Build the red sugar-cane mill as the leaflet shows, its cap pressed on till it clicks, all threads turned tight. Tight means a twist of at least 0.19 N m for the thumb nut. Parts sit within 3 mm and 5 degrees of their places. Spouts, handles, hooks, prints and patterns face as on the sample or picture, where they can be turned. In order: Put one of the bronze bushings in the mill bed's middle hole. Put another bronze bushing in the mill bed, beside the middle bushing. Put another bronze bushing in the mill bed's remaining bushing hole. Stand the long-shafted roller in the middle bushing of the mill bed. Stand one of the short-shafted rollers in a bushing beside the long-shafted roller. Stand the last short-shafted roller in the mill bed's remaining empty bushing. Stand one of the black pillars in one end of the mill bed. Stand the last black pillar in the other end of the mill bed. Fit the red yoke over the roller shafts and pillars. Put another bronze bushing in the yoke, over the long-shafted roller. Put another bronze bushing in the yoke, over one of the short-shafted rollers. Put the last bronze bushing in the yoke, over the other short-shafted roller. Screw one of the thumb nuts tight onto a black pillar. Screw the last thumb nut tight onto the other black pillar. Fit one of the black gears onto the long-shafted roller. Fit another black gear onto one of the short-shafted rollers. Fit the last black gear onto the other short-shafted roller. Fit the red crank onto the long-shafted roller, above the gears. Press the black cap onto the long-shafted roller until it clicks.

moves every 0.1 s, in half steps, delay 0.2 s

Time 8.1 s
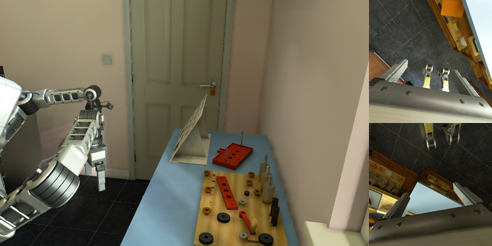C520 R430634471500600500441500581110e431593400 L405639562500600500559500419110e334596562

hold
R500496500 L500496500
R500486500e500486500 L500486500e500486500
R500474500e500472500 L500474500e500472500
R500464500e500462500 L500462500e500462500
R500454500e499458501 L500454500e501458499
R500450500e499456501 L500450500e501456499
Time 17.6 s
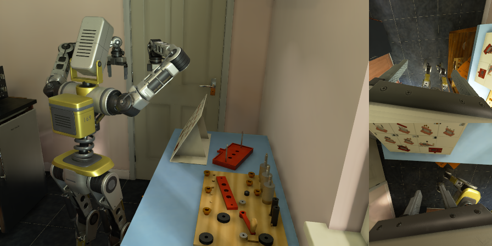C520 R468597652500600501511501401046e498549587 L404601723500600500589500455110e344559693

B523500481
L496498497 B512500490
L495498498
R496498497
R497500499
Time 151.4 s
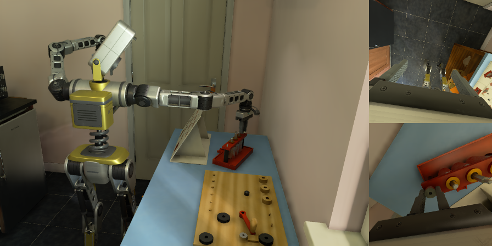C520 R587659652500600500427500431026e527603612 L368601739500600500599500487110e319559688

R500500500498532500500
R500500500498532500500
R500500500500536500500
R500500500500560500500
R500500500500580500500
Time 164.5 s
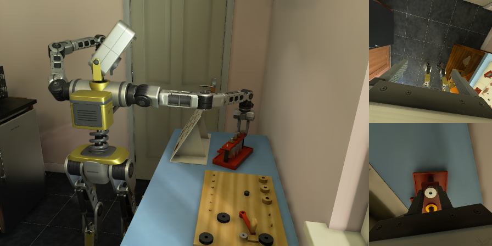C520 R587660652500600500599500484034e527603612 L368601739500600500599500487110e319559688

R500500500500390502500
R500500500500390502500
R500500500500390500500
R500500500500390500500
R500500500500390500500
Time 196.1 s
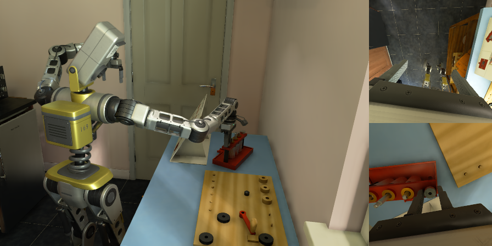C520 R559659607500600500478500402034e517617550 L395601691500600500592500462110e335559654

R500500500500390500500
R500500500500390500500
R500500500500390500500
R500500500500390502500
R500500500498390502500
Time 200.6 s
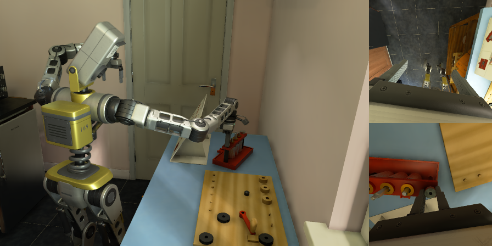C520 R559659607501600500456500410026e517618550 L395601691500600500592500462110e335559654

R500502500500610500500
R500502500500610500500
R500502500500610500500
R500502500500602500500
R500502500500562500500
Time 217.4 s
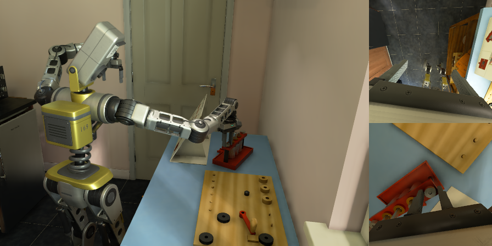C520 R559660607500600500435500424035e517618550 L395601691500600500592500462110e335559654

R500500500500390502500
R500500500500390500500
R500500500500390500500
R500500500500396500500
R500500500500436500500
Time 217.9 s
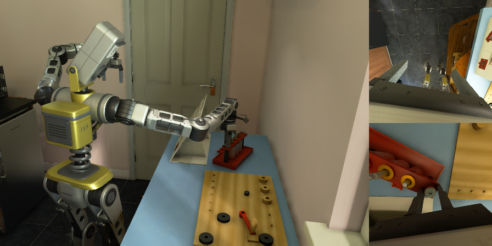C520 R559660607500600499533499406035e518616549 L395601691500600500592500462110e335559654

R500500500500478500500
hold
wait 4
R500502500
hold
hold
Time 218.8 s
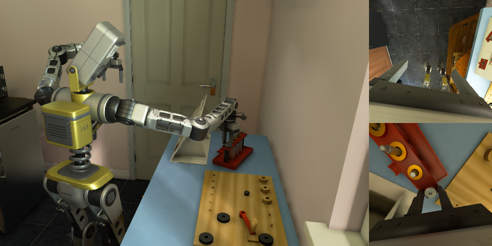C520 R559660607500600500558499419035e518615549 L395601691500600500592500462110e335559654

hold
R500500500500522500484
R500500500500546500500
R500500500500556500500e498508504
R500500500500556500500
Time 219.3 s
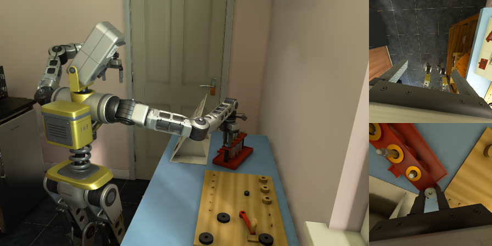C520 R559660607500600500544499410026e518615549 L395601691500600500592500462110e335559654

R500500500500554500500
R500500500500554500504
R500500500500554500500
R500500500500556500500
R500500498500556498500
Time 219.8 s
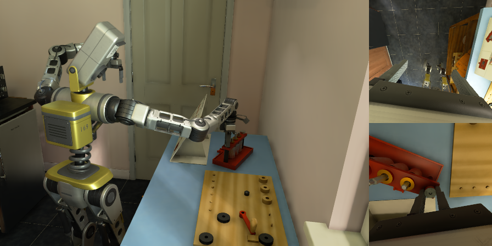C520 R559660607500600500493499400026e517617550 L395601691500600500592500462110e335559654

R500500498500554498500
R500500498500540500500
R502500498500528500500
R500500500500498500500
hold
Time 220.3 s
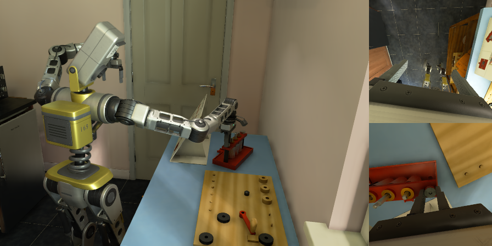C520 R559660607500600500455500411026e517617550 L395601691500600500592500462110e335559654

hold
hold
hold
R500500500500512500500
R500500500500526500500
R500500500500524500500
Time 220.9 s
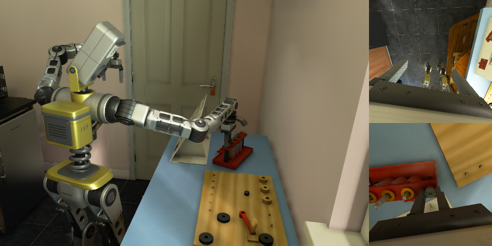C520 R559660607500600500456500410026e517617550 L395601691500600500592500462110e335559654

hold
hold
R500500498500512500500
R500500498500518500500
R500500498500514500500
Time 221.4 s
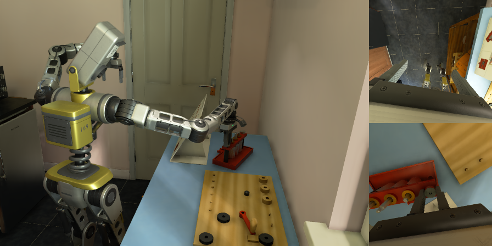C520 R559660607500600500446500416026e517618550 L395601691500600500592500462110e335559654

hold
hold
R500500498500504500510
R500500498500504500508
hold
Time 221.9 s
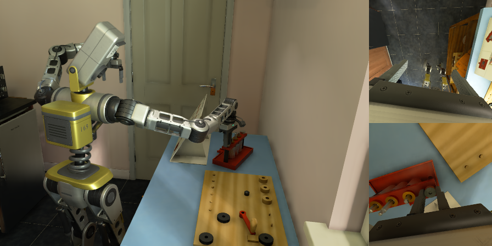C520 R559660607500600500442500419035e517618550 L395601691500600500592500462110e335559654

hold
R500500502500494500500
R500500502500454500500
R500496500500420500500
R501474492500440500500
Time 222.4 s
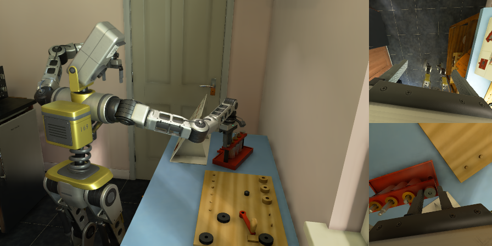C520 R559660607500600500453500412034e517617549 L395601691500600500592500462110e335559654

R504456479498478500527
R508464447498500496500
R514482412497506490500
R516496393497508488500
R516502393497508488500
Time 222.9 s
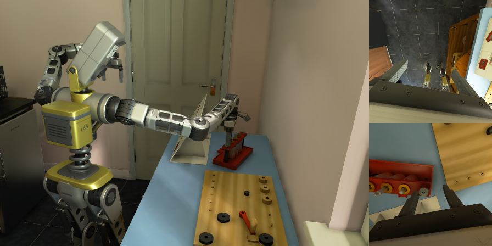C520 R561653596504600498476499403061e518611539 L395601691500600500592500462110e335559654

R516504395495508491500
R516504395495508491500
R516506393495506491500
R516506392495506491500
R518506393497508490500
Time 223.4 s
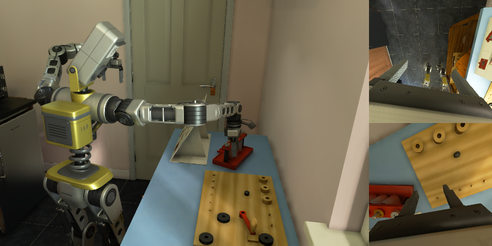C520 R565654567514599493469498405061e511584518 L395601691500600500592500462110e335559654

R518506393497508488500e466460466
R516506393495506489500
R516506393495506491500
R516506393495508491500
R516508393495508491500
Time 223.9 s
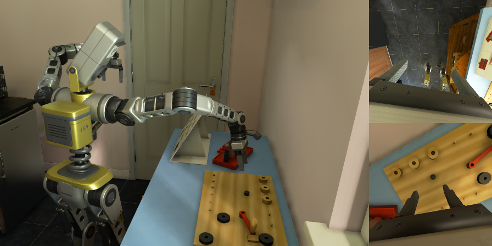C520 R570656537523597489463498407061e502573509 L395600691500600500592500462110e335559654

R516506393495506489500
R516506393495506489500
R518506393497508488500
R516508395497508490500
R516512393495506491500e489520477
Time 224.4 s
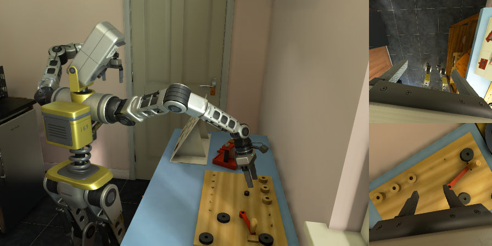C520 R574658508532593483456499410061e496570503 L395601691500600500592500462110e335559654

R516518395495506489500e493528477
R515532402495508489500
R513544406495508491500
R514556414495506493500
R511564422497504492500
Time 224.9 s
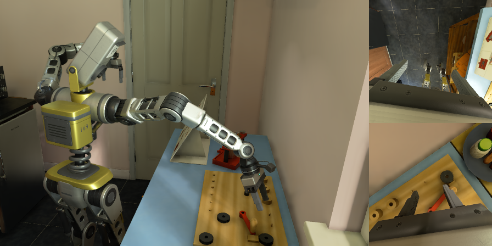C520 R579665480539589477450499413061e496579498 L395601691500600500592500462110e335559654

R509558441497502494500
R506544461498502496500
R504524481
hold
hold
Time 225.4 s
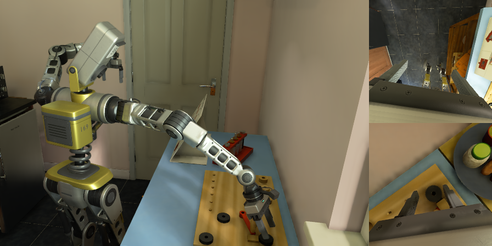C520 R581678465543587474448500414061e498593497 L395601691500600500592500462110e335559654

hold
R494514503500502500500
R490526503500504500500
R494530503
R498528500
R500516500
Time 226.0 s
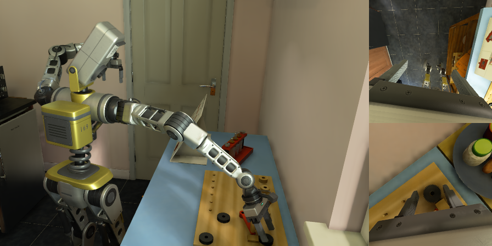C520 R580682466542587473447500415061e499595498 L395601691500600500592500462110e335559654

R500504500
hold
R500500500500500500460
R500500500500500500460
R500500500500500500460
R500500500500500500490
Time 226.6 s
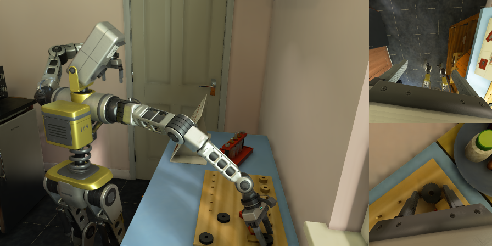C520 R580685466542587473447500415048e500596499 L395601691500600500592500462110e335559654

R500500500500500500490
R500500500500500500490
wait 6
R499478510500498500500
R499452524500496500500e487454491
R497432543500492500500
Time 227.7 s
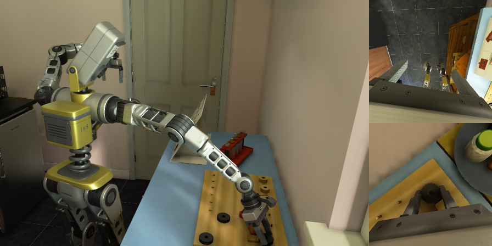C520 R580684467542587474447500415047e500594499 L395600691500600500592500462110e335559654

R499420561500488500500
R500422572500486500500
R499430581500486500500
R498442589502484500500
R499452597502480500500e487458510
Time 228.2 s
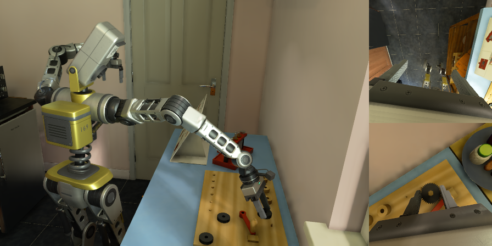C520 R579664483545587478457499410047e495575500 L395600691500600500592500462110e335559654

R499466601500478500500e493468511
R498476603500480500500e502476516
R498484605500480500500
R498488607502478500500
R496488607502478500500
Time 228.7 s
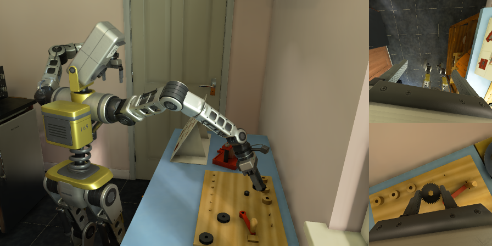C520 R579655511548587486474499403047e494566504 L395601691500600500592500462110e335559654

R496488607500480500500
R496488607500480500500
R498488607502480500500
R498488605502478500500e522520514
R496488605500478500500
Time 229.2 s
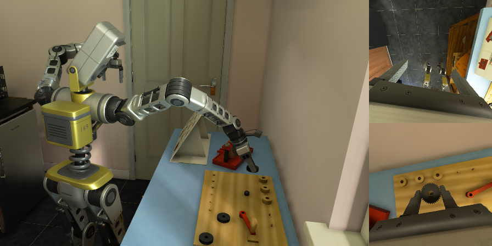C520 R578652541550587497494500400047e499566510 L395601691500600500592500462110e335559654

R496488607500480500500
R496488607500480500500
R498488607502478500500
R498488607502478500500
R496488607500480498500
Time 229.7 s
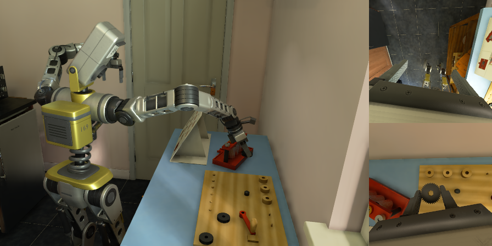C520 R577649570549587507514500401047e506574515 L395601691500600500592500462110e335559654

R496488607500480498500
R496486607502478500500
R497488601502480500500e530646553
R499490601502480500500e519644578
R496488609502478500500e512602601
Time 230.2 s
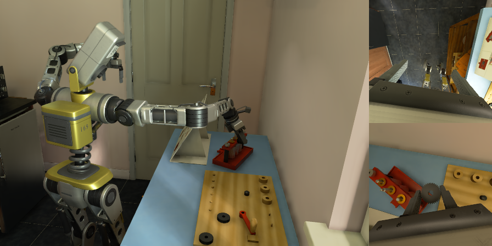C520 R576647598547587516533499406047e516602526 L395601691500600500592500462110e335559654

R492492610500478498500
R494496605500480498500
R496500587502484498500
R495502565502488500500
R498502534502494500500
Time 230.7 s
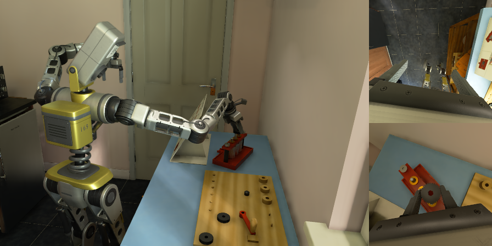C520 R575645626543587524550499414047e517619553 L395601691500600500592500462110e335559654

hold
R500498500
hold
hold
R498502498
R496508498
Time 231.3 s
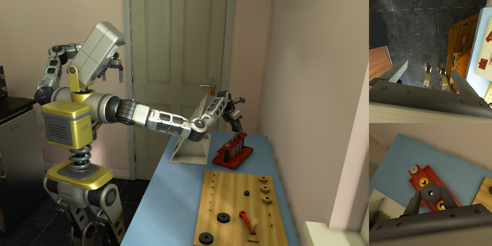C520 R575646631542587526553500415047e516619557 L395601691500600500592500462110e335559654

R496510498
R498510498
R500508500
R500508500
R500510500
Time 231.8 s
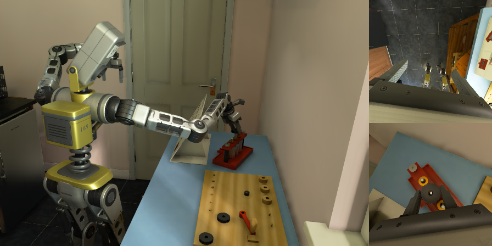C520 R574648630542587526552500415047e516620556 L395601691500600500592500462110e335559654

R500510500
R500510500
R500510500
R500508500
R500508500
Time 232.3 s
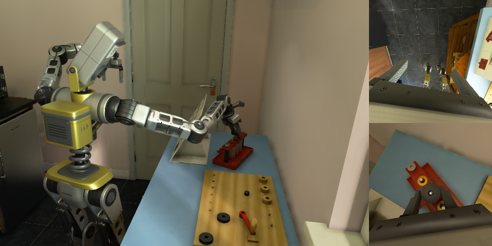C520 R574652630542587526552500415047e516621555 L395601691500600500592500462110e335559654

R500510500
R500510500
R500510500
R500510500
R500510500
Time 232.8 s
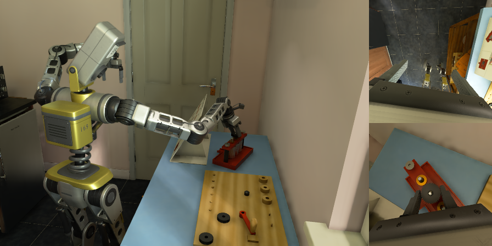C520 R574654630542587526552500415047e516622555 L395601691500600500592500462110e335559654

R500508500
R500508500
R500510500
hold
R500502500
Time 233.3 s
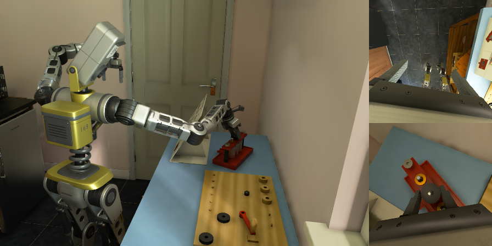C520 R574657630542587526552500415047e515623555 L395601691500600500592500462110e335559654

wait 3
R502500500500500500510
R502500500500500500508
hold
hold
R498496500
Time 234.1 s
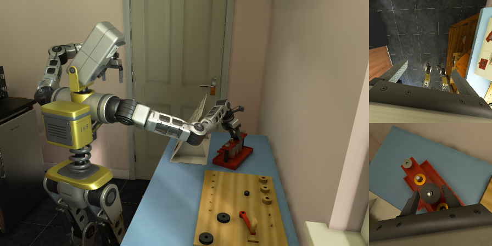C520 R575657630543587526552500415055e515623555 L395601691500600500592500462110e335559654

R497476492500504500500
R496452478500508500500
R490440449500516498500
R485444421500524498507
R486464411498530498500
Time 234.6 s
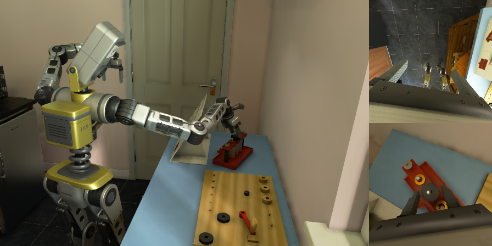C520 R574650627544586524549500413055e517620550 L395601691500600500592500462110e335559654

R488482413498534498500
R490498413498538498500
R489508407498538498500
R487514403498536496500
R487518403498536496500
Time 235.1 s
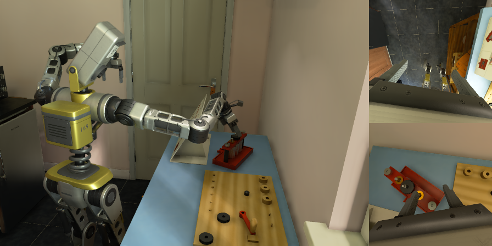C520 R570644603551585508519498402062e516606529 L395601691500600500592500462110e335559654

R485522403498538498500
R483522401498538498500
R480522400498538498500
R480520400498538498500
R479522400498538498500
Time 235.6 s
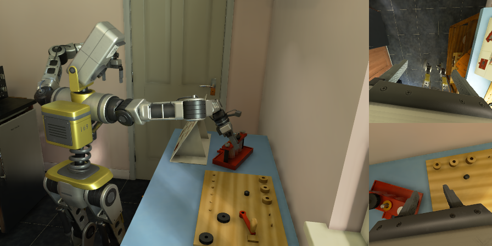C520 R566650576554584488484496401062e510579519 L395601691500600500592500462110e335559654

R475522400498538498500
R473520400498536498500
R471520403498536496500
R469522403498538496500
R467522403498538498500
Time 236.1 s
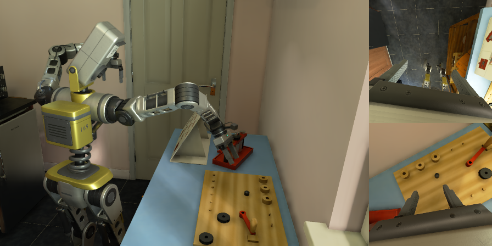C520 R559655548548582468451495413062e503568514 L395601691500600500592500462110e335559654

R465522401498538498500
R463522402498536498500
R461520402498536496500
R459520402498538496500
R457522404498538498500
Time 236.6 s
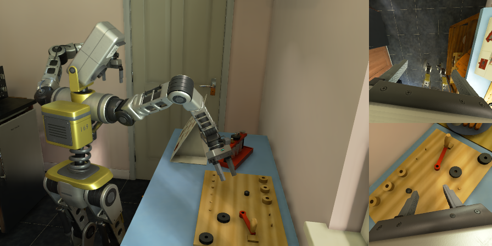C520 R550662521536580452424496436062e498563511 L395601691500600500592500462110e335559654

R457522404498536498500
R457522402498536498500
R457524404498538496500
R459528406498538496500
R461530406498536498500
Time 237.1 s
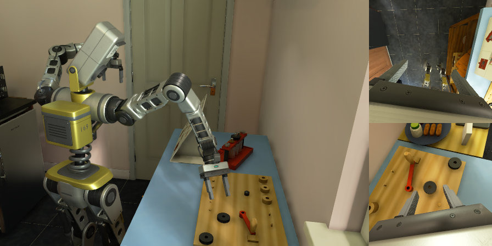C520 R538668494518578441406497467062e496562509 L395601691500600500592500462110e335559654

R461532406498536498500
R464532410498536498500e511530489
R473528427498528498500e509530489
R482520448498520498500
R491510473
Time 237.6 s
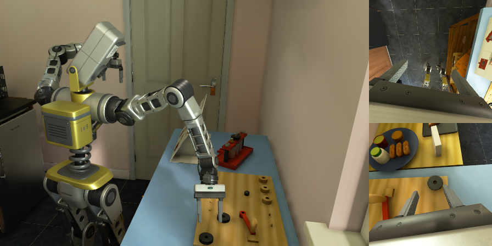C520 R527676469499577436400499501062e498569507 L395600691500600500592500462110e335559654

R497502492500504500500
hold
hold
R500514500
R498526502
